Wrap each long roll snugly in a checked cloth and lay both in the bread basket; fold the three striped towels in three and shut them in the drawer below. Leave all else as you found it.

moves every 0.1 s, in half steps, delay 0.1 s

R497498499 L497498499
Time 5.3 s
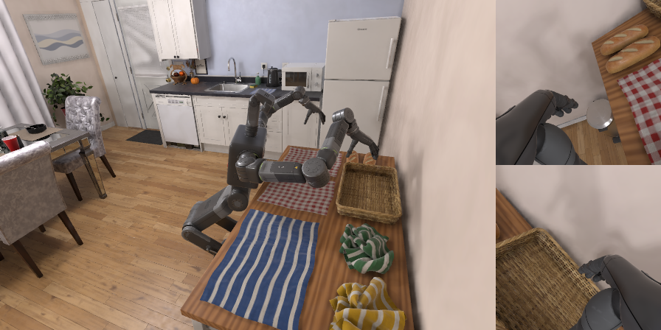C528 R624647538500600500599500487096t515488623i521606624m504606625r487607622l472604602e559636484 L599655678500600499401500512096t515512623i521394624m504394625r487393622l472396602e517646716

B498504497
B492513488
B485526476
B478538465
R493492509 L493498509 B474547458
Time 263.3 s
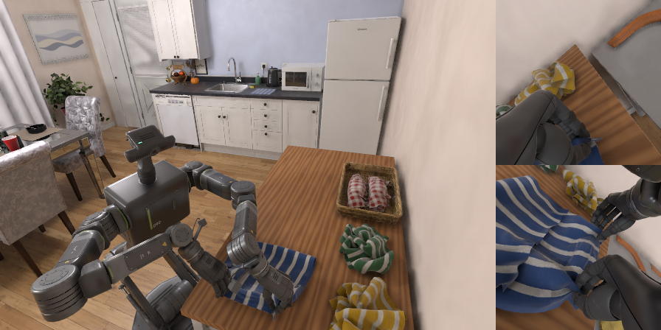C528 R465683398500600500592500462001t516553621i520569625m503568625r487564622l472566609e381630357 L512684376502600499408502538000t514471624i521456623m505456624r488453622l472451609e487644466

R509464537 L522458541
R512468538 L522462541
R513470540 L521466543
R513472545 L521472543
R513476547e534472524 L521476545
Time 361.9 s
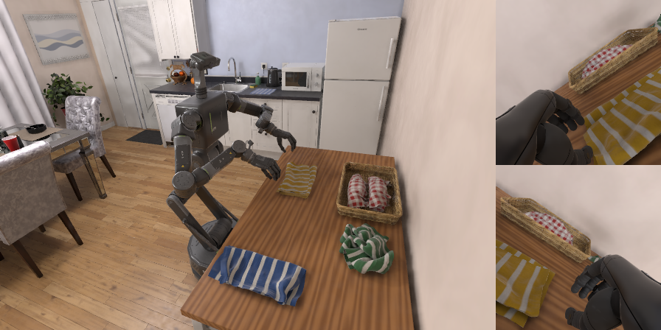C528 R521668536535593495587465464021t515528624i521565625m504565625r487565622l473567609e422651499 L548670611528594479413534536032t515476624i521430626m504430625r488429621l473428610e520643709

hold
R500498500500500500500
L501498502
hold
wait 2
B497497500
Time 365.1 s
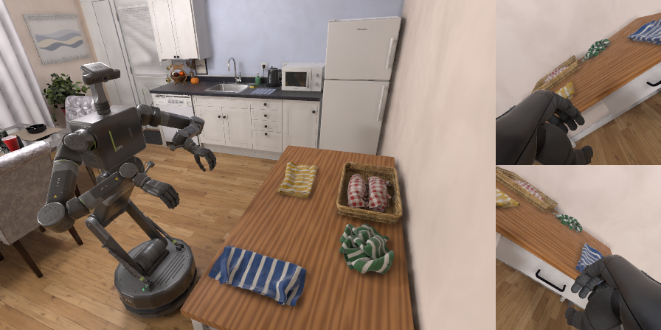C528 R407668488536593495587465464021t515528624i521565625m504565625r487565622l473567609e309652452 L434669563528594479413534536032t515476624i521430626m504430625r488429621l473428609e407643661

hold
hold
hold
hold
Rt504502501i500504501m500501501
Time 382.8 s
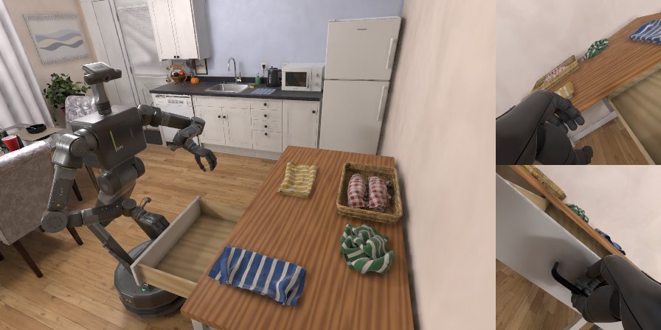C528 R384725507546587480581450469000t515550622i520561624m504560624r487565621l472563609e277677480 L436670564528594479413534536032t515476624i521430626m504430625r488429621l473428609e407643661

hold
R478498505
R467498510
R458498514e476488499
R460498513e478488499
R469498509e482492499
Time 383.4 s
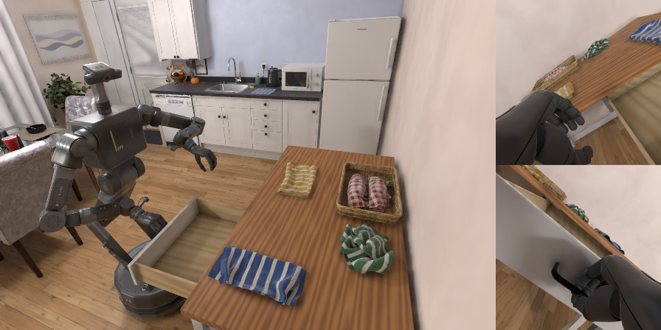C528 R379725509546587480581450469000t515550622i520561624m503560624r487565621l472563609e274675480 L436669564528594479413534536032t515476624i521430626m504430625r488429621l473428609e407643661

hold
hold
hold
hold
R476498506
R465498510
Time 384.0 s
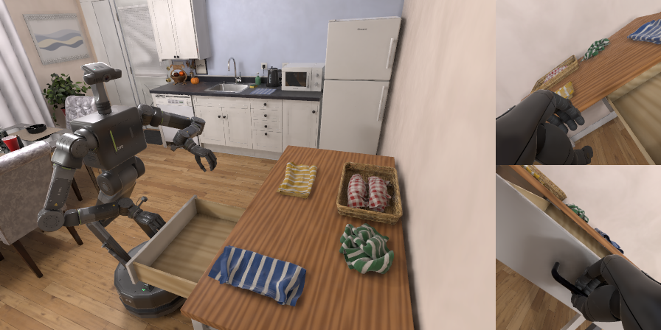C528 R378725509546586480581450469000t515551622i520562625m503560625r487565621l472563609e273675480 L436670564528594479413534536032t515476624i521430626m504430625r488429621l473428610e407643661

R456498514t505531479i500479492r501495499l501497500
R449498518
R451496519
Rt504526481i499473490r500491497l500495499
hold
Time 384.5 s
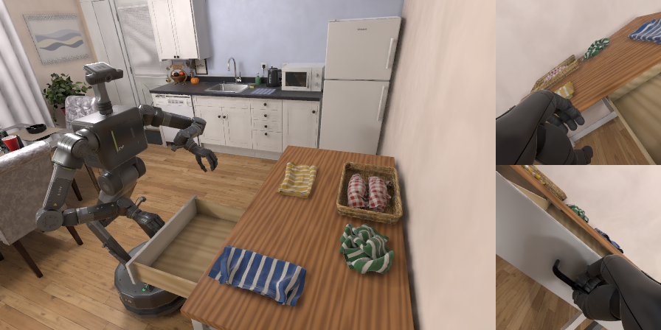C528 R376725510546587481581450469000t516556619i521570627m503568627r488572623l473569610e271674480 L436670564528594479413534536032t515476624i521430626m504430625r488429621l473428609e407643662

R494496501499500498500m501483493r500490497l499495499 B500500500
hold
hold
hold
hold
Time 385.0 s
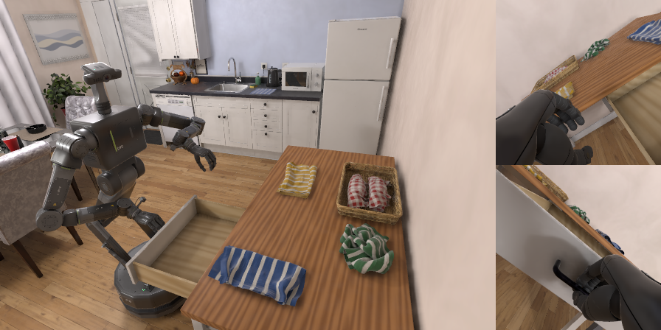C528 R376725510546586480581450471000t516555620i519568626m503565627r487570623l473567609e272675480 L435669564528594479413534536032t515476624i521430626m504430625r488429621l473428609e407643661

R490496502
Rt504521486i501477492m501489495r501494498l500498500
R492496501t501509495i501491498m500496498r500498499l500499500
R492494501504504498500t500500499i499501500m500501500r500501500l500501500
Rt500499500i499502500m500502500r500502500l500502500
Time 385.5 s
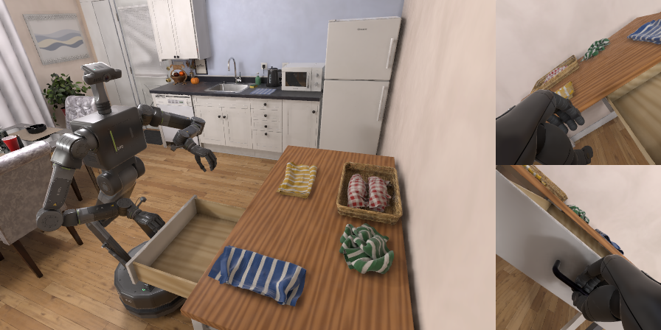C528 R376725510546586480581450470000t516553620i520569626m503566627r487571622l473567609e273675481 L436669564528594479413534536032t515476624i521430626m504430625r488429621l473428610e407643661

R494494501t500499500i499502500m500501500r500502500l499502500
R497494499t500498500i499501500m500501500r500502500l499502500
R499494498502502499500t499493501i499503499m500503499r500503499l499505500
Rt499480503i501504499m500505498r500506499l500507500
R502496499502502499500t499480504i502503499r500504499l500504500
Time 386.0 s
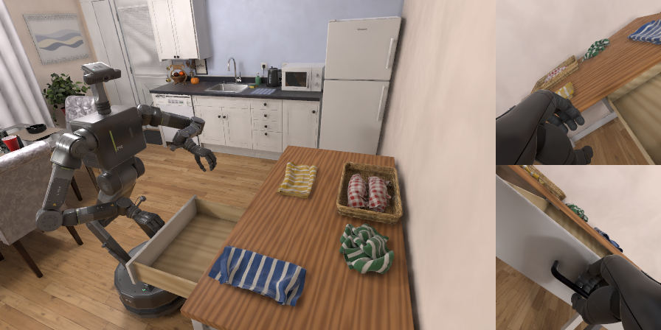C528 R376724510546587481580450468013t515544621i519574626m503572627r487576622l472574609e272675481 L435669564528594479413534536032t515476624i521430626m504430625r488429621l473428609e407643661

R502498499502502499500t500484503i502499500m501502498r500500499l500499500
R504498498502502499500t500491501i501496500m501499499r500496500l500497500
R502498499i500495500m500496500r500495500l500496500
Rt500497500i500495499m500495500r500495500l500497500
Ri500496500m500495501r500495500
Ri500496500m500496500r500495500
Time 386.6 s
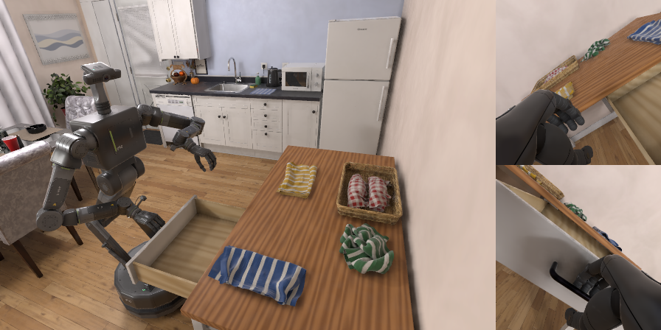C528 R377724510546587481580450466028t515527624i521570626m504570626r487572622l473571609e272675481 L435669564528594479413534536032t515476624i521430626m504430625r488429621l473428610e407643661

Ri500496500m500496500l500499500
R498490501m500496499r500496500
R496472502i500496499m500496499
R496446502m500496499
R498424501501500502500
R503410497502500506500i500501500m500501500e509488475
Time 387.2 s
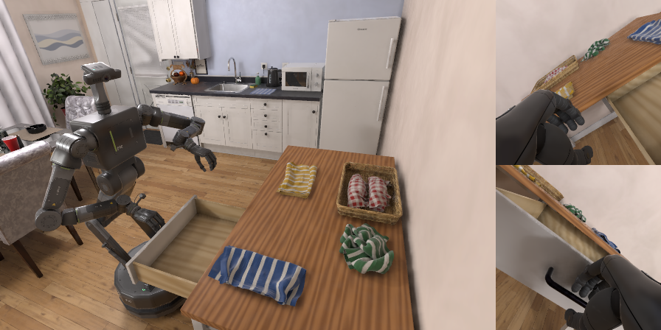C528 R376717510546587482580450466024t515527624i521565625m504565625r487568622l473570609e272673479 L435669564528594479413534536032t515476624i521430626m504430625r488429621l473428609e407643661

R508406494503500507500e521490472
R514406492504500509500m500502500e531494476
R518412492505500511500i500501500e540502481
R521418489505500511500e552506484
R529424486505500513500e563508484
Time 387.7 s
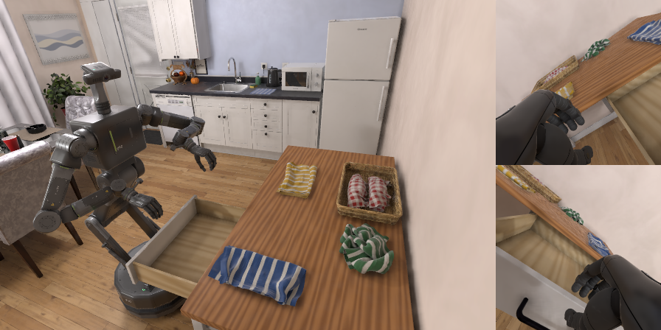C528 R378695508540591485583458465025t515527624i521567625m504567625r487568622l473570609e280673473 L435669564528594479413534536032t515476624i521430626m504430625r488429621l473428610e407643661

R539428479505500513500e578506484
R550432474505500513500e589502484
R557436469505500513500
R565438464505500513500
R570444461505500513500
